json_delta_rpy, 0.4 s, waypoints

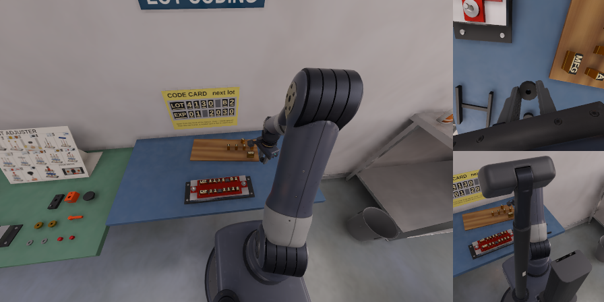R 453 -91 91, 0 0 -100, 93 36 0, 27. Base. Head -6 50. Camera 17 145 713, 63 -7 -77, -11 -99 0

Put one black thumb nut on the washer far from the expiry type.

{"arm": {"position": {"x": -74.3, "y": 85.7, "z": -6.7}, "rotation": {"roll": 0.4, "pitch": 0.0, "yaw": 45.5}, "grip": 0.01}}
